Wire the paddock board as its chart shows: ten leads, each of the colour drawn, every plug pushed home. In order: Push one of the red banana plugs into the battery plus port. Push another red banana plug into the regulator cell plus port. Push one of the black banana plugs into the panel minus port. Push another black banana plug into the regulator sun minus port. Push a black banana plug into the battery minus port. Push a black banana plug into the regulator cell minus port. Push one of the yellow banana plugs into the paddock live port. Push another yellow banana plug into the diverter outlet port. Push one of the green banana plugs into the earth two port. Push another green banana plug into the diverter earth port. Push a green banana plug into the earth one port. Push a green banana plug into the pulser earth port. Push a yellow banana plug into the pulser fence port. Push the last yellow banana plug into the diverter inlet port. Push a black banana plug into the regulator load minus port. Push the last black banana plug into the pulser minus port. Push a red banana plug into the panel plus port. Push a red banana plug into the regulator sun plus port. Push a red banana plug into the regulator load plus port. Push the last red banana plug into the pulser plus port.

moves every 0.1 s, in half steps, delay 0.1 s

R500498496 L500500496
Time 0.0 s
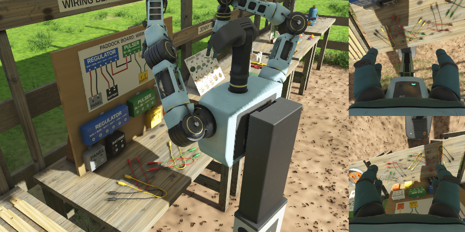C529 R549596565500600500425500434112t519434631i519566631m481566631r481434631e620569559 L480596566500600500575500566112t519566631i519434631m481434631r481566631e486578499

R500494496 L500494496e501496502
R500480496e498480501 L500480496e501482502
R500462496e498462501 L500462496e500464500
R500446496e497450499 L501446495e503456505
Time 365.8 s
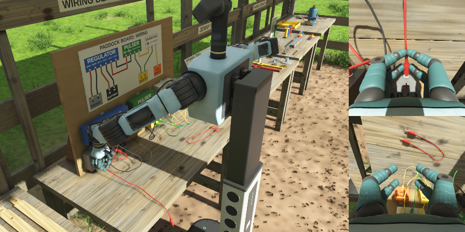C529 R550687651494600502457500410036t519474631i519526631m481526631r481474631e624612629 L407730540498600501443499418000t519506628i519493629m481488630r481511630e441641480

L488500507i500529480r500466477
L488500507
L488500507
L486500508
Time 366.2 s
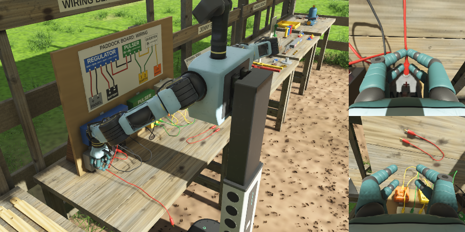C529 R550687651494600502457500410036t519474631i519526631m481526631r481474631e624612629 L405731541498600501443499418000t519506628i519493629m481488630r481511630e441641482

L483500510
L483500510
L482500513
L481500511
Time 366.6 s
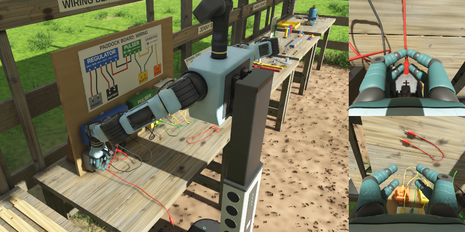C529 R550686651494600503457500410036t519474631i519526631m481526631r481474631e624612629 L405731541498600500443499418000t519506628i519493629m481488630r481511630e441641484

L481500511
hold
hold
hold
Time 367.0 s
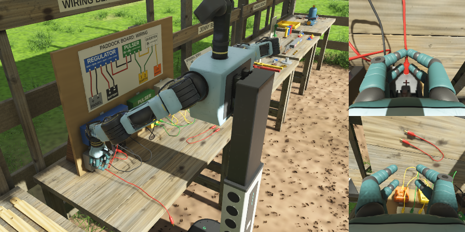C529 R550686651493600503457500410036t519474631i519526631m481526631r481474631e624612629 L405730541499600500443499418000t519506628i519493629m481488630r481511630e441642484

hold
hold
hold
hold
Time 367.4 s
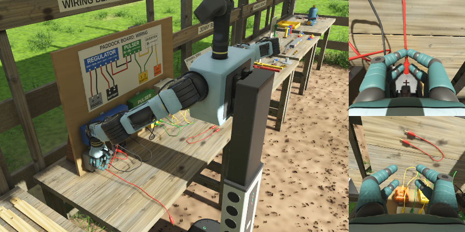C529 R550686651493600503457500410036t519474631i519526631m481526631r481474631e624612629 L405730541499600500443499418000t519506628i519493629m481488630r481511630e441642485

hold
hold
hold
L494500501
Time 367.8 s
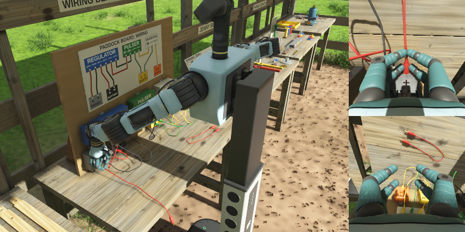C529 R550686651493600503457500410036t519474631i519526631m481526631r481474631e624612629 L405730541499600500443499418000t519506628i519493629m481488630r481511630e441642485

L504498495t500487493i500523486m500528484r500472484
L507496491500500500500t500499499i500506496m500511495r500489495
L508492490t500511502i500491501m500496500r500505500
L519478484t500513503i500487502m500492501r500509501
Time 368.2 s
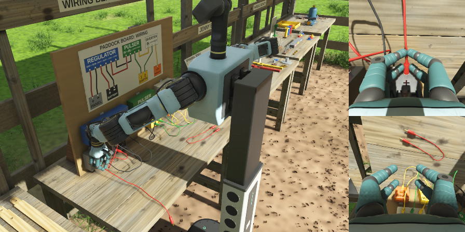C529 R549687652494600502457499410036t519474631i519526631m481526631r481474631e624612629 L405730541498600500443499418006t519512630i519490629m481485630r481513630e441641482

L532464472t499513503i500486503m500492501r500509501e494474455
L555454451t500506501i500492502m500495501
L566456435t500501500i500497501m500498500r500502500
L556468446
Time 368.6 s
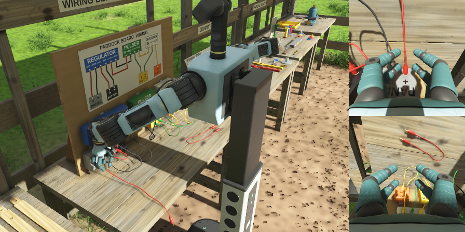C529 R550687651494600502457499410036t519474631i519526631m481526631r481474631e624612628 L413723534497600500443499418024t519521631i519480631m481480631r481520631e441636470

Lm500501500
hold
hold
hold
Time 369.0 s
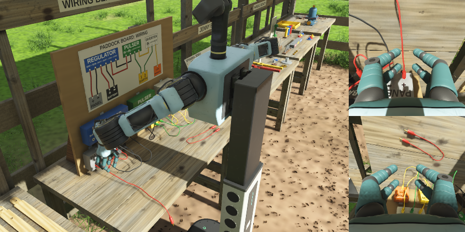C529 R549687651494600502457499410036t519474631i519526631m481526631r481474631e624612629 L416722531498600500443499418024t519520631i519480631m481481631r481520631e442634466

L535488461501500497500
L570478423i500501500
L604476398501502497500
L620482396
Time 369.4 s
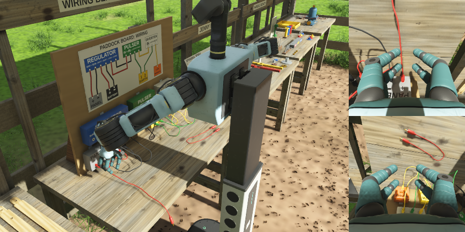C529 R549687651494600502457499410036t519474631i519526631m481526631r481474631e624612628 L426719521499600501443500418023t519520631i519480631m481481631r481520631e446630455

L626492404
L631500410498502497500
L635510417
L633518423
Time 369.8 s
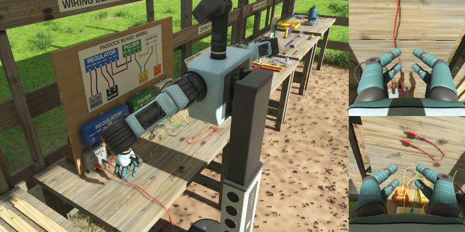C529 R549687651494600502457499410036t519474631i519526631m481526631r481474631e624612629 L450719504499600500442500419023t519520631i519481631m481481631r481520631e453622442

L624530431
L609538440
L586540453
L564534467
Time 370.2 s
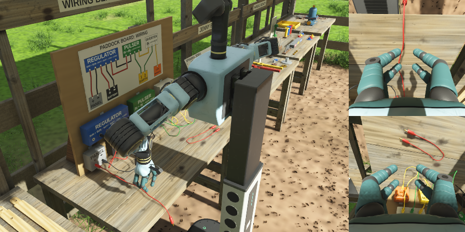C529 R550687651494600502457500410036t519474631i519526631m481526631r481474631e624612629 L468725495500600500442500419023t519520631i519481631m481481631r481520631e457621437

L539522479
hold
hold
L502500499
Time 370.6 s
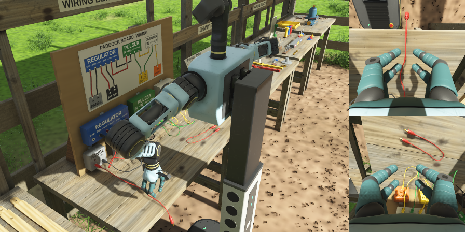C529 R549687651494600502457500410036t519474631i519526631m481526631r481474631e624612629 L472727493500600500441500419023t519520631i519481631m481481631r481520631e458622437

hold
L502502499t500496500i500504500m500504500r500496500
L504520500t500495499i500508498m500508498r500493498
L509540499500502500500t500497500i500503500m500503500r500496500
L510556501t500493498i500510497m500509497r500491497
L509562499t500500501i500499501m500499501r500501501e487542529
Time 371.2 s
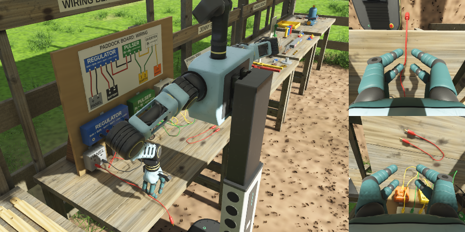C529 R549687651494600502457500410036t519474631i519526631m481526631r481474631e624612629 L473731493500600500441500419014t519516631i519486631m481486630r481515630e457626439

L504558500500502500500t500501501r500502501e491538524
L502548499e492530521
L502532499t500501500
L502518499i500499500
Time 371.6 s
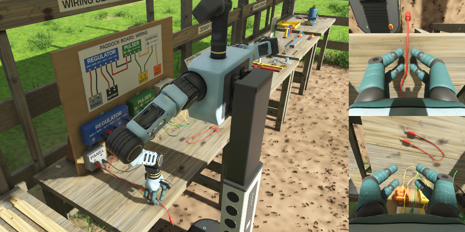C529 R549687651494600502457500410036t519474631i519526631m481526631r481474631e624612629 L473742493500600500440500420014t519515632i519485631m481485631r481515631e455632443

L502510499m500499500
Lt500494500i500506500m500505500r500495500
L501508497t500495500i500505500
Lt500494500i500505500m500505500
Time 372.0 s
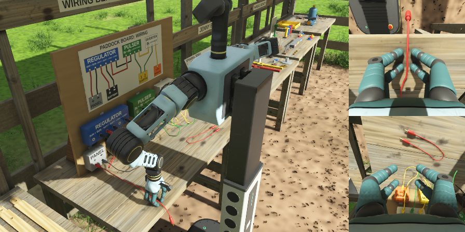C529 R550687651494600502457499410036t519474631i519526631m481526631r481474631e624612629 L473742493500600500440500420010t519514631i519487631m481487631r481513631e455632443

L500510496t500494500i500506500m500505500r500495500
Lm500505500r500495500
L499512498t500494500i500505500m500505500r500495500
Lt500494500i500506500m500505500r500495500
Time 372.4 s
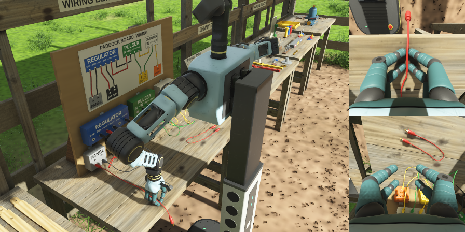C529 R550687651494600502457499410036t519474631i519526631m481526631r481474631e624612629 L473742493500600499440500420000t519509632i519492632m481492631r481507631e455632443

Lt500494500m500505500r500495500
L499514498t500493499i500507499m500506500r500494500
Lt500492498m500507499r500494499
Lt500489495i500514493m500513494r500487494
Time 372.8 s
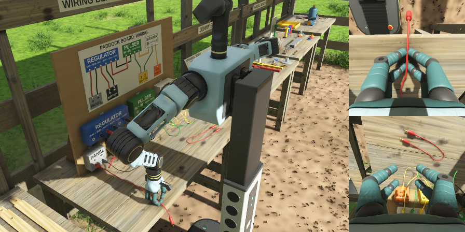C529 R550687651494600502457499410036t519474631i519526631m481526631r481474631e623612629 L473742493500600499440500420000t519508633i519493633m481493633r481506633e455632443

Lt500482490i500525486m500523486r500477486
Lt500477486i500532479m500531479r500469479
Lt500478487m500530480r500470480
Lt500479488
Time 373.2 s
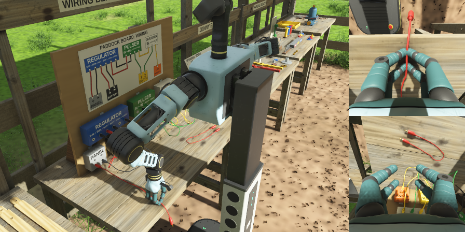C529 R550687652494600502457499410036t519474631i519526631m481526631r481474631e624612629 L474742494500600500440500420000t519505631i519495632m481495632r481505632e455632443

hold
hold
hold
hold
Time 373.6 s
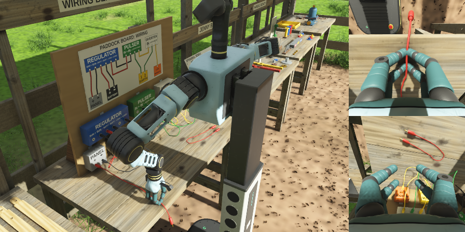C529 R550687651494600502457499410036t519474631i519526631m481526631r481474631e624612629 L474742494500600500440500420000t519505632i519495632m481495632r481505632e455632443

hold
L497496495
L495480496
L493466497
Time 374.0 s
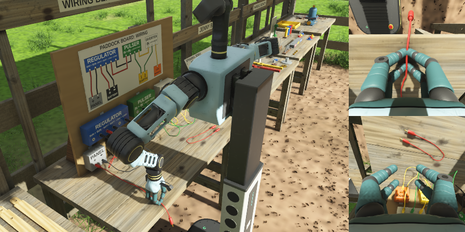C529 R550687651494600502457499410036t519474631i519526631m481526631r481474631e624612629 L473742493500600500440500420000t519505632i519495632m481495632r481505632e456632443

L491456501500502500500
L480458505500508500500
L464464510501514502500
L444474512500522500500
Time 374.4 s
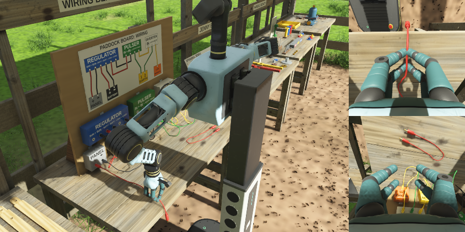C529 R549686651494600502457500410036t519474631i519526631m481526631r481474631e624612629 L471735494500600500438500421000t519505632i519495632m481495632r481505632e456627440

L432484515500528500500
L427496518500534500500
L426504521501536502500
L429514521501536502500
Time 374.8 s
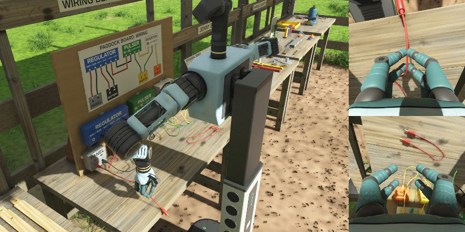C529 R549686651494600502457500410036t519474631i519526631m481526631r481474631e624612629 L459732497500600500426500433000t519505632i519495632m481495632r481505632e454625441

L433520521501534502500
L442524520500530500500
L449524519498526501500
L458522516498522501500
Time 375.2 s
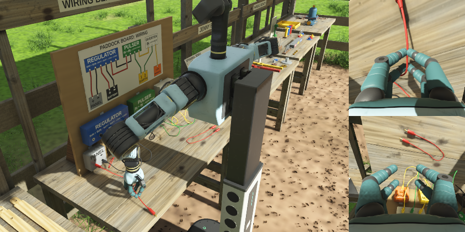C529 R549687651494600502457500410036t519474631i519526631m481526631r481474631e624612629 L447737501500600500413500450000t519505632i519495632m481495632r481505632e452629446

L464520514501518502500
L472516512501512502500
L477514509501508502500
hold
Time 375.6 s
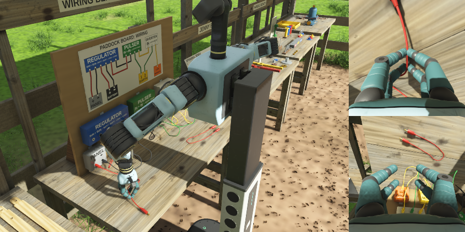C529 R549687651494600502457500410036t519474631i519526631m481526631r481474631e624612629 L442739503500600500409500458000t519505632i519495632m481495632r481505632e450631449

L494504501
hold
L502500499500500500500
hold
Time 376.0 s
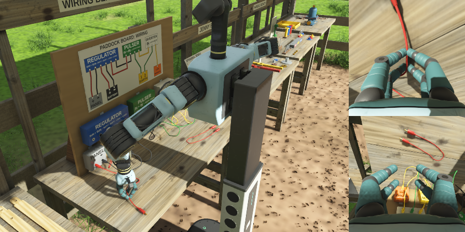C529 R549687651494600502457500410036t519474631i519526631m481526631r481474631e624612629 L440740503500600500409500459000t519505632i519495632m481495632r481505632e450632450

Li500530480m500529481r500471481
Lt500487492i500521487m500520487r500480487
Lt500502498i500502496m500501496r500499496
Lt500513499i500487499m500488499r500513499
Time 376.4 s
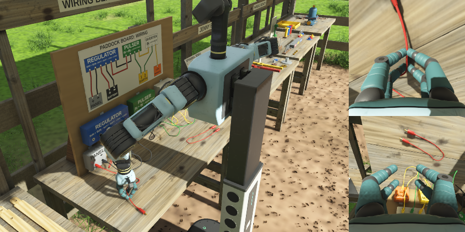C529 R549687651494600502457500410036t519474631i519526631m481526631r481474631e624612629 L440740503500600500409500459000t519506631i519495631m481494631r481505631e450632450

L501498497t500514500i500485500m500486500r500515500
L501496497t500513501i500485501m500486501
L502490499t500505501i500493501m500493501
L502474499500496500500t500501500i500498500m500498500r500502500
